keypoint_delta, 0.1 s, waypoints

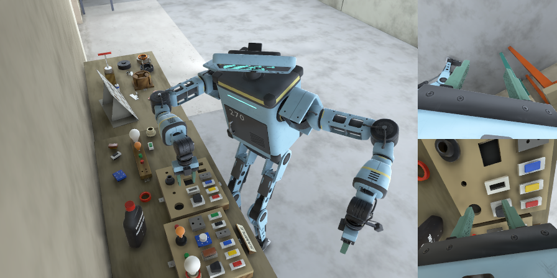R -125 1104 1058, 0 100 -1, 95 1 31, 55. L 517 1151 755, 0 100 -1, -51 0 -86, 68. Base. Camera 1258, -1 63 78, 100 2 0

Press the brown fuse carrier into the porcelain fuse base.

R424486569492500503511499500 L499501499498500498505499504 B500500500
